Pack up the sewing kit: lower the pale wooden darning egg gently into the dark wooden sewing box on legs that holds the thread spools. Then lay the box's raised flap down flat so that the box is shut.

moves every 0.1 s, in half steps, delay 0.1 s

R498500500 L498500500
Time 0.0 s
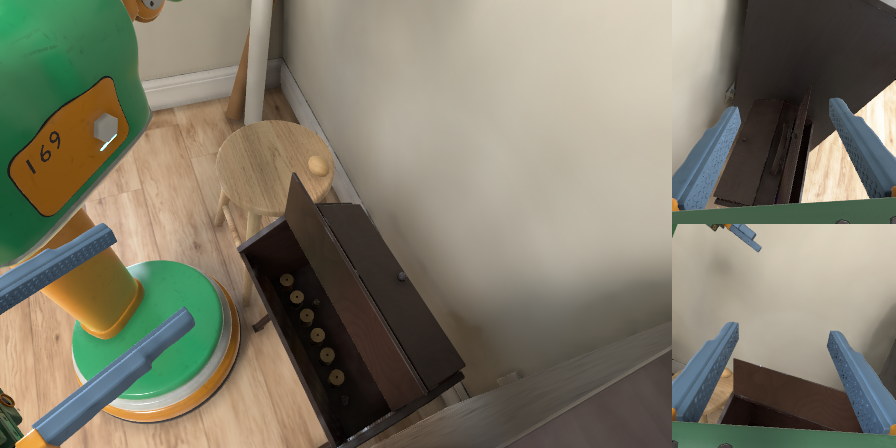C558 R479573281567507574574501433080e418614247 L529563365547550427436463433080e475576416

L498500498
L497504488494506500500
L498508470486512501500
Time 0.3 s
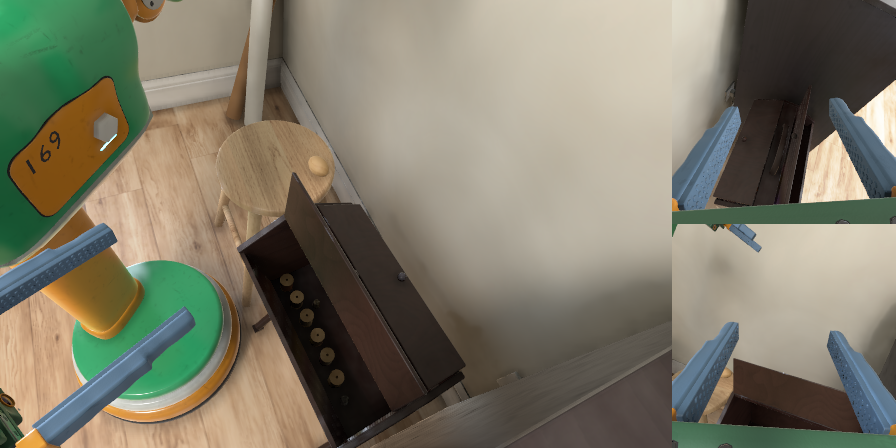C558 R479573281567507574574501433080e418614247 L529564365547550427436463433080e475577416

L500514452476518504500
L499516438463522505500
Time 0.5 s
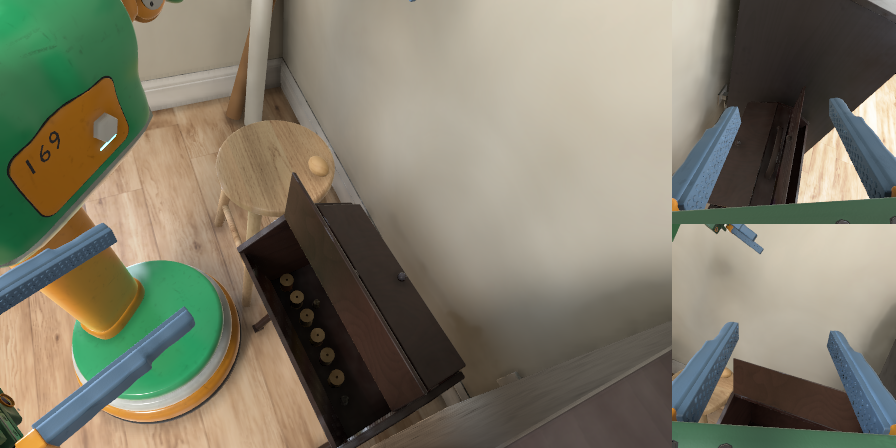C558 R479573281567507574574501433080e418614247 L529564362544547423433460437080e475578416

L501516432449522508500e493552491
L505512432435518513500e485560489
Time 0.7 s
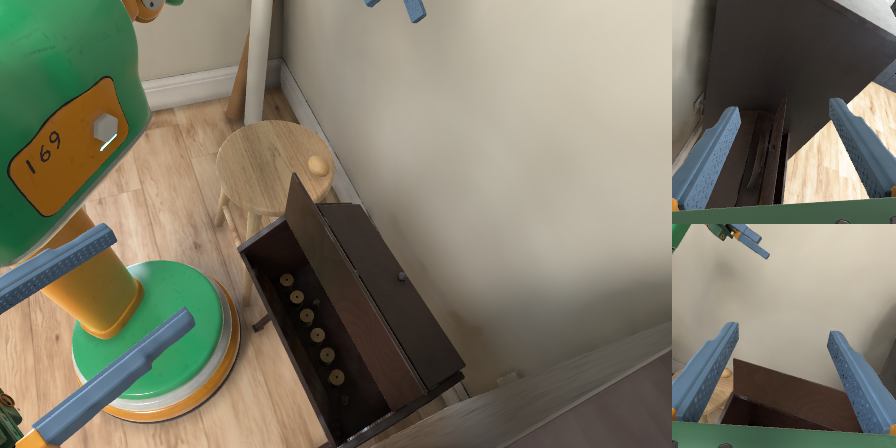C558 R479573281567507574574501433080e418614247 L529566356537538415430452448080e475582415

L517510443424508518500e477568486
L535518461416492527500e468576479
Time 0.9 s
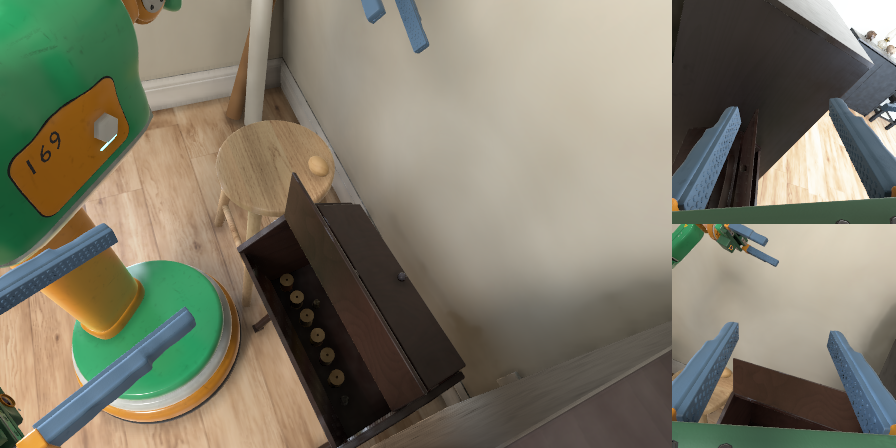C558 R479573281567507574574501433080e418614247 L530568349530520407429439464080e474588414

L557540485414474541500e456576476
L574580508421456556500e444574471
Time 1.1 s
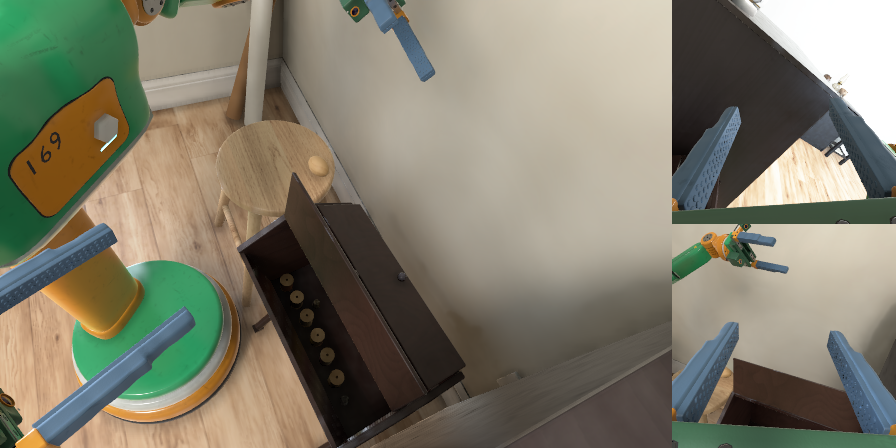C558 R479573281567507574574501433080e418614247 L533570344530494405436425484080e471595412

L578636524432442573500e430570466
L562696529451438588500e422558466
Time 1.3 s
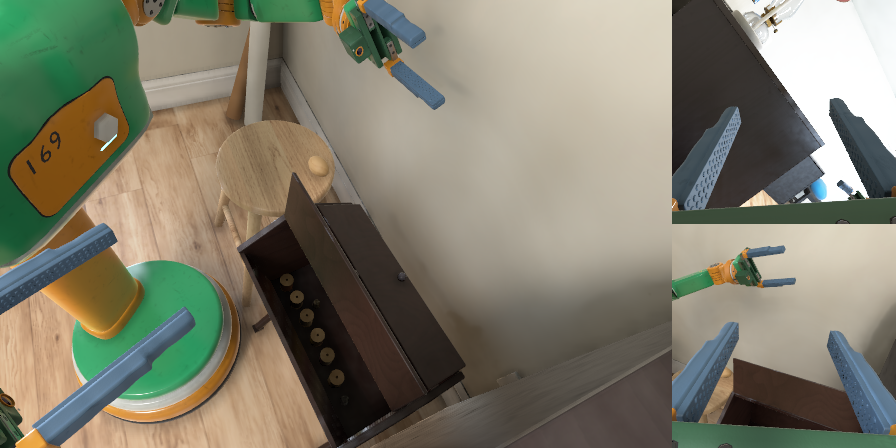C558 R479573281567507574574501433080e418614247 L541578344546475415453412500080e466603409

L526750530476436598500e418542469
L491756557492438604500
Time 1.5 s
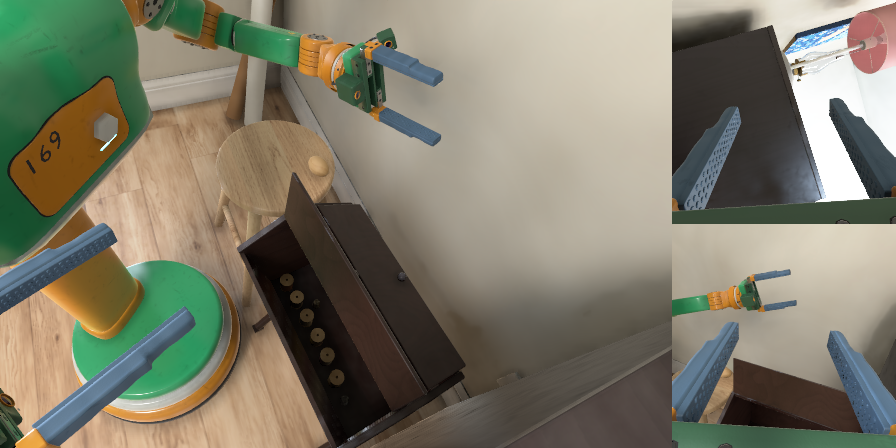C558 R479573281567507574574501433080e417614247 L547596347570477432479403511080e458610405

L476720624482430605500
L458684677466416602500e428494492
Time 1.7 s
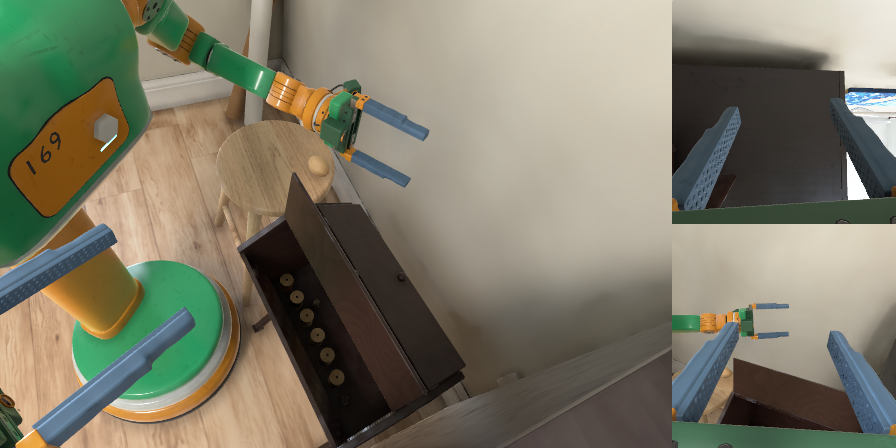C558 R479573281567507574574501433080e418614247 L546623352587504450512402514080e449613402

L425662683462414593500e433490489
L396642652465422583500e439488487
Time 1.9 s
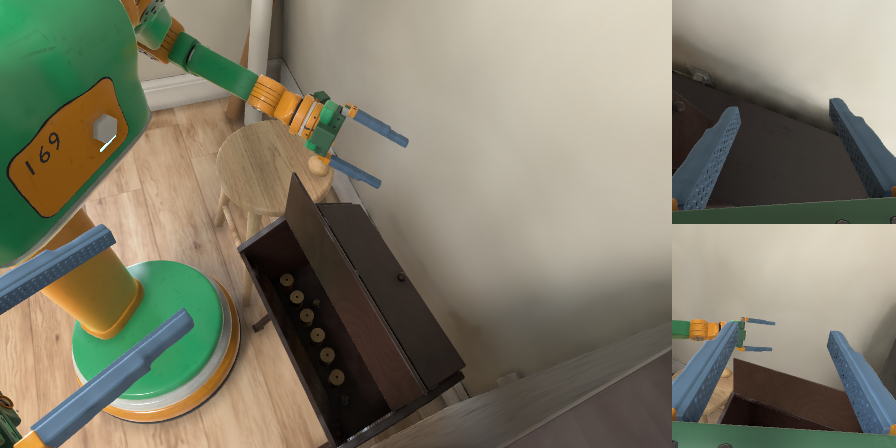C558 R479573281566507574575501433080e418614247 L542643370591532475539414533080e441613402

L382614617470434572500e449488486
L385588585475444558500
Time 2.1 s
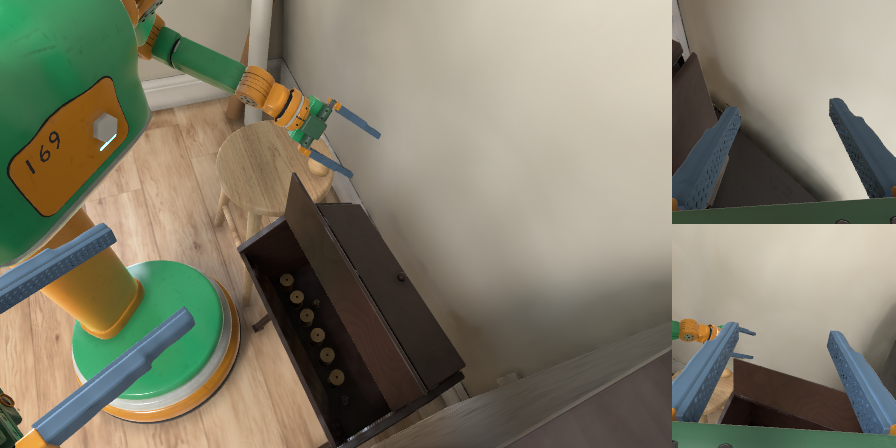C558 R479573281566507574575501433080e418614247 L532658386582556494550433555080e435611401

L405560555483458543500
L433538535488472529500
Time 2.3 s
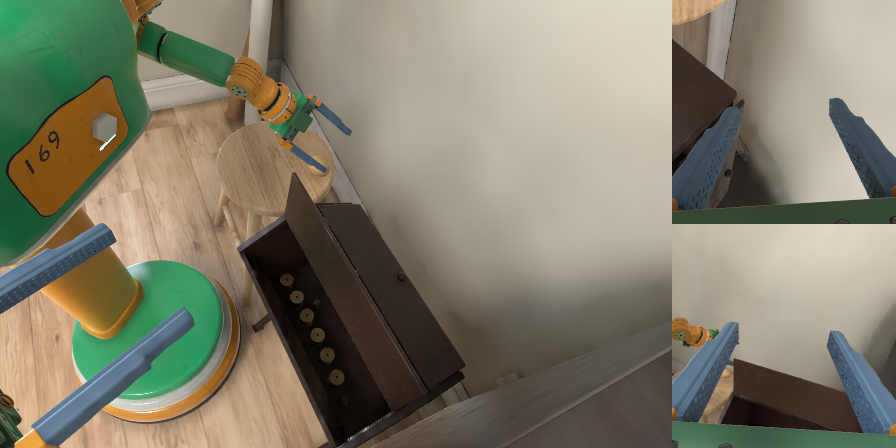C558 R479573281566507574575501433080e418614247 L516668397566575504549453573080e428609399

L466516519495484516500
L491504507
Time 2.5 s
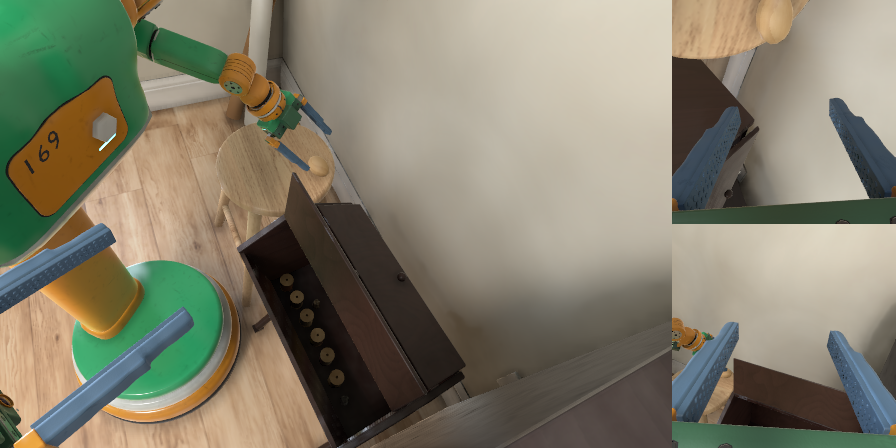C558 R479573281567507574574501433080e418614247 L511671399560580506547459578080e427608399

hold
hold
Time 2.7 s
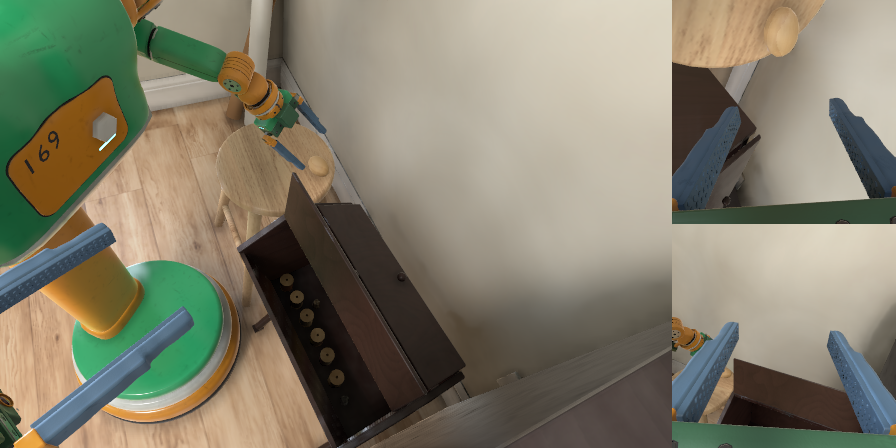C558 R479573281567507574574501433080e418614247 L510672400558581508546460580080e427608399

R498500500
R498504500 L500502502e500508496
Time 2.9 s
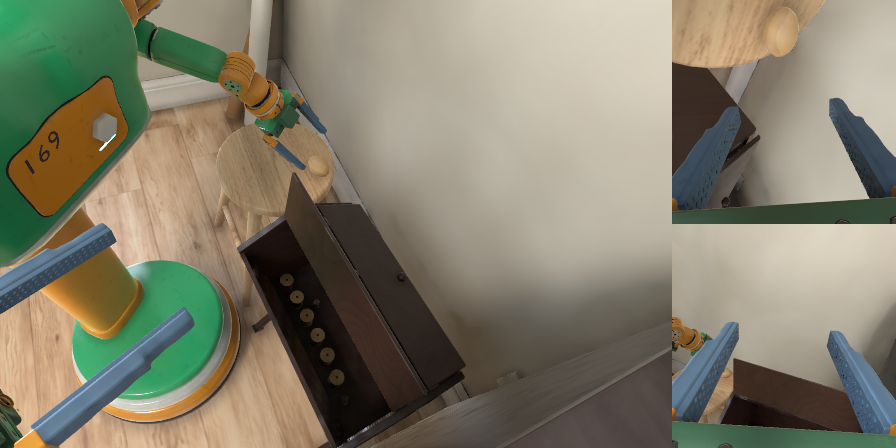C558 R479573281567507574574501433080e418614247 L510672400558581508546460580080e427608399

R498516500e500516500 L500516502e500520496
R500532500e500532500 L500532500e500534498
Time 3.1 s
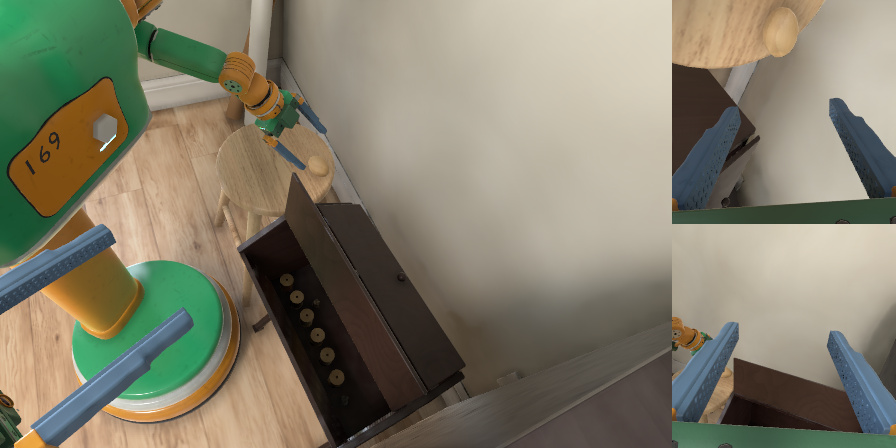C558 R479574281567507574574501433080e417614247 L510672400558581508545460580080e427609399

R500546500e500544504 L500546500e502542500
R500550500e498548506 L500550500e502546498
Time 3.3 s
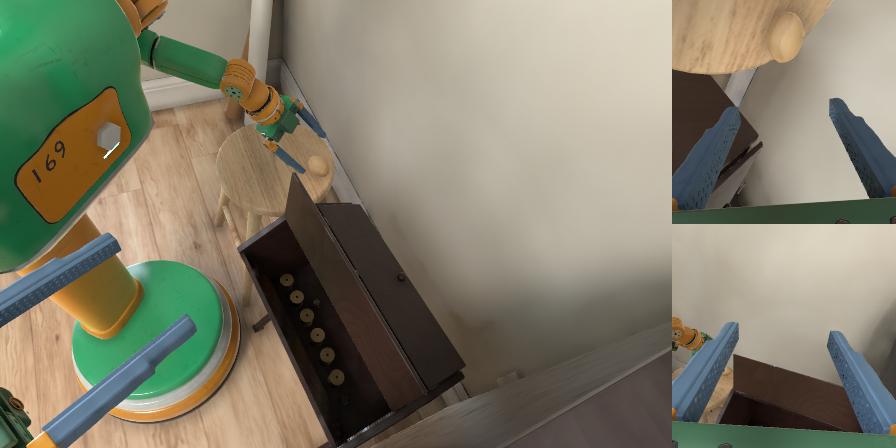C558 R479578281567507574574501433080e417617247 L510676400558581508545460580080e427612398

R498546500e498544504 L500546500e500544498
R498534500e502536494 L498534500e498538502
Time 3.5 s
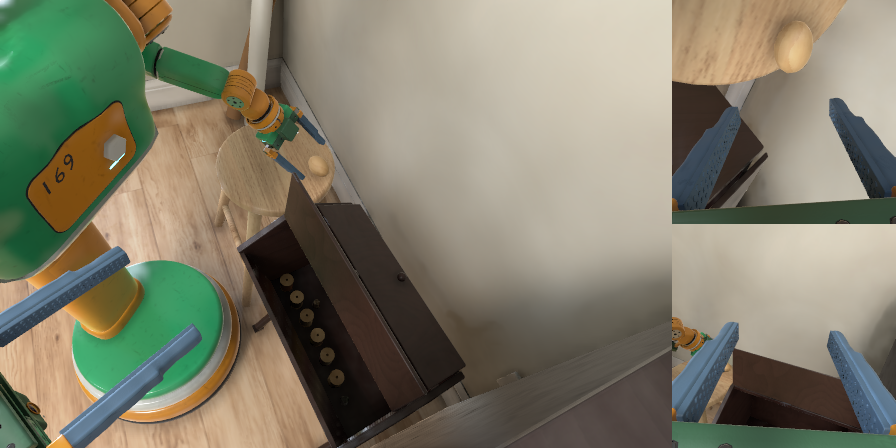C558 R479583281567506574574501433080e417623248 L510682400558581508546460580080e427617398

R498518500e505522490 L498518500e498524504
R500504500e502506494 L500504500e500508502
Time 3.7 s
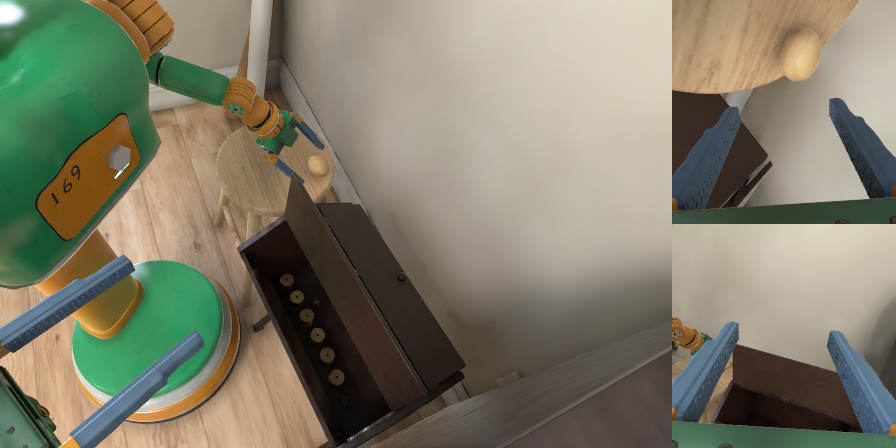C558 R479587281567507574574501433080e417627248 L510685400558581508545460580080e427621398

Le502500500
hold
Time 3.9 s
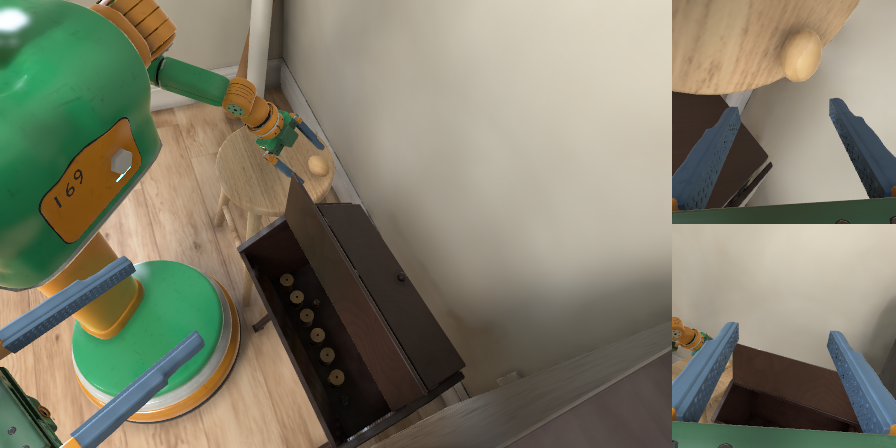C558 R479587281567507574574501433080e418627247 L510685400558581508545460580080e427622399

hold
L499502508494502504500
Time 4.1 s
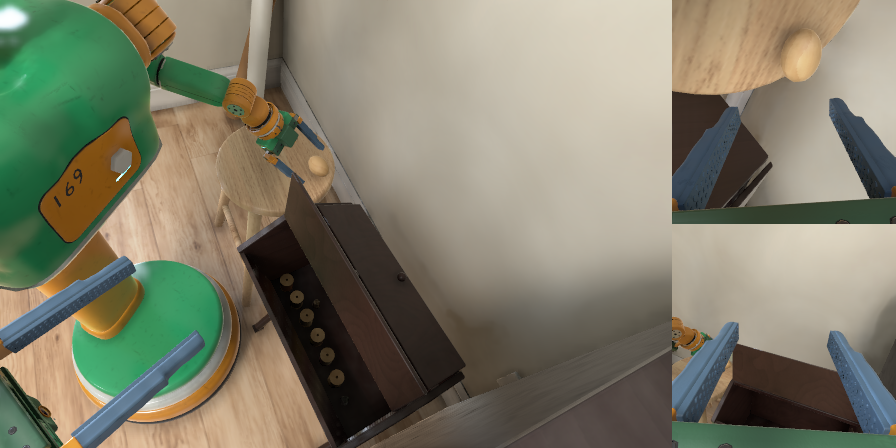C558 R479587281567507574574501433080e418627247 L510685400558581508545460580080e427622399

L499504518485506509500
L500504530479508512500
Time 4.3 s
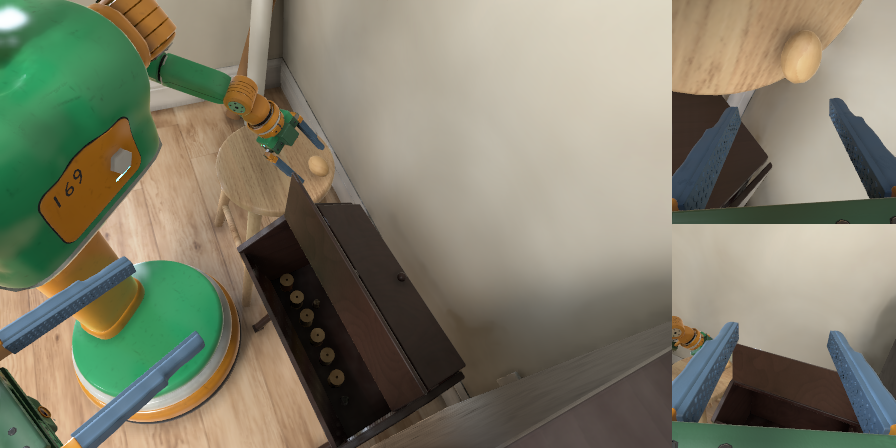C558 R479587281567506574574501433080e418627247 L510685401556583505547463580080e428621400

L499504536475508516500e541450559
L499504538475508516500e543460546
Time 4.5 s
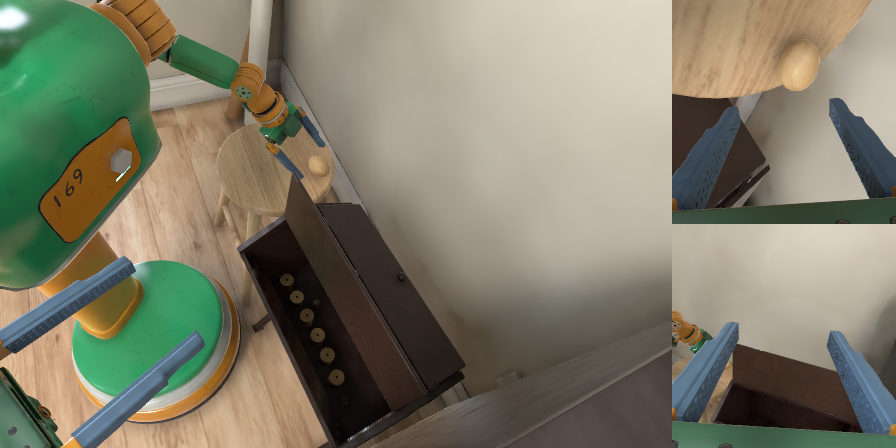C558 R479587281567507574574501433080e418627247 L510686406550586494552475582080e434613410

L501502538475508514500e544478530
L503502534477506512500e539498513
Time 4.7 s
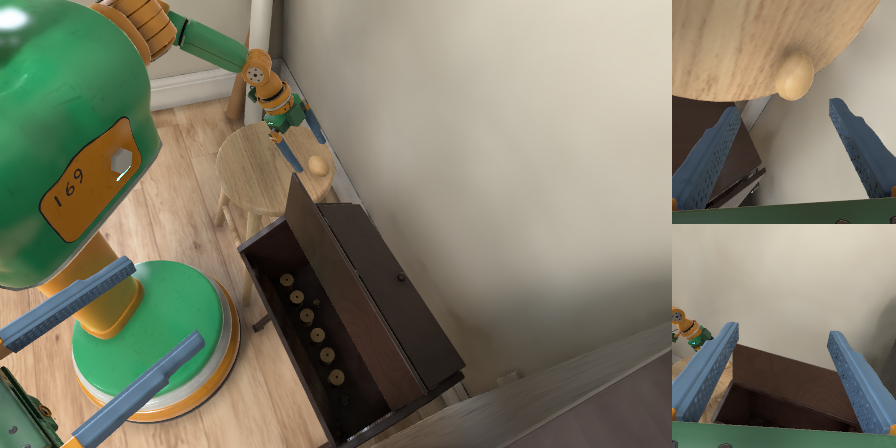C558 R479587281567507574574501433080e418628247 L509686409546588487555484582080e436611412

L504504524479506510500e538510503
L507516513485504507500
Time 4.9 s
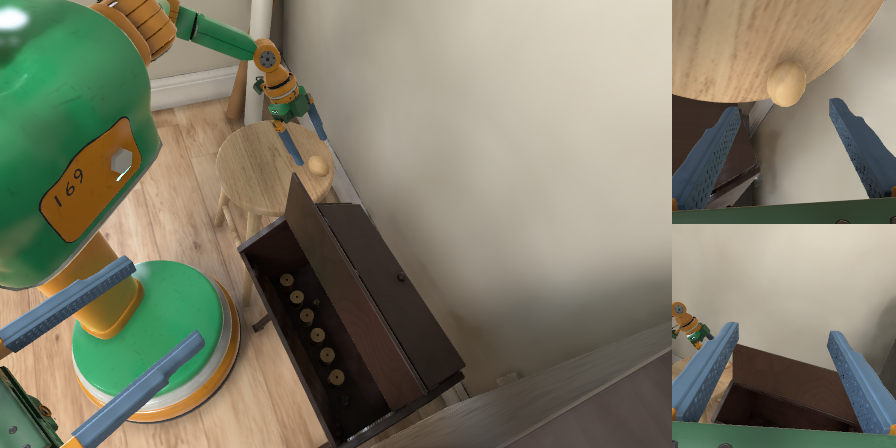C558 R479587281567507574574501433080e418627247 L510686412542588478557493582080e440611413

L510526505492502505500
L512534499
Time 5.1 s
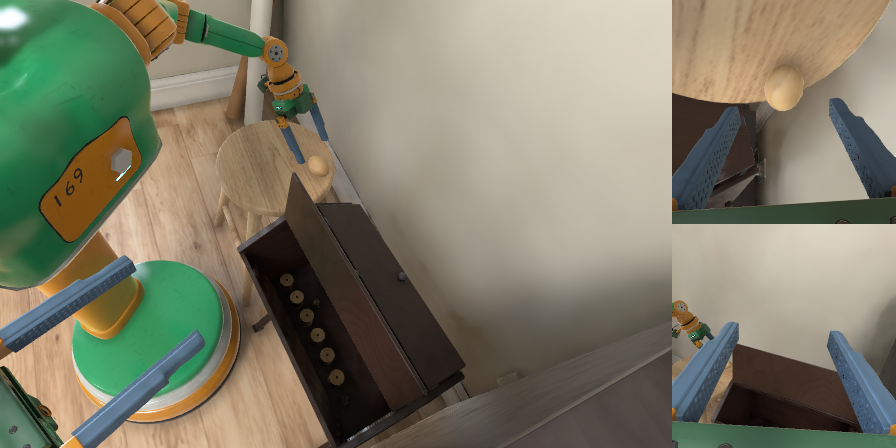C558 R479587281567507574574501433080e418627247 L511688413540588472559499581080e444613413

L512536495
L511534491
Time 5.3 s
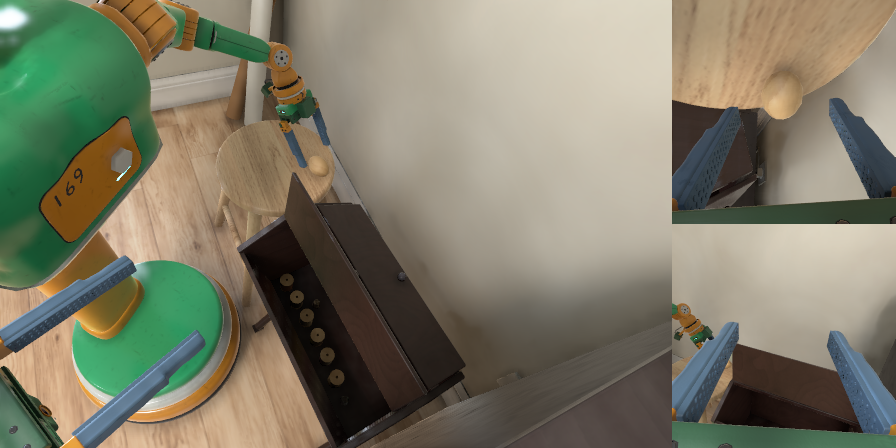C558 R479587281567507574574501433080e418627247 L512692413539588471559501581080e448615412

L511532491
L511532493
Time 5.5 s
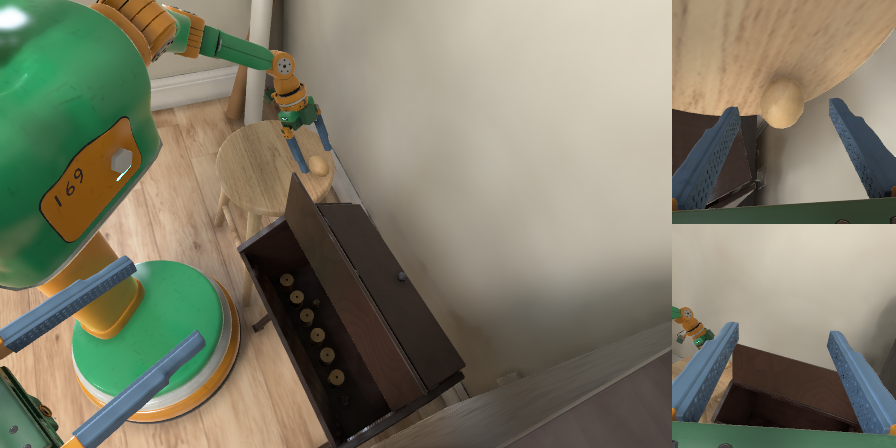C558 R479587281567507574574501433080e418627247 L513696412539588471559500581080e450617411

L509528493
L506516494500500500500
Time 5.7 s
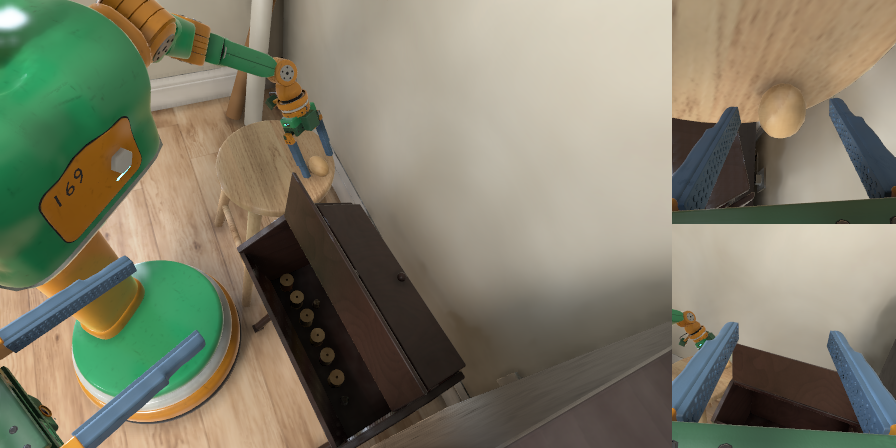C558 R479587281567507574574501433080e418627247 L515699411539588471559500581080e452619409

hold
hold
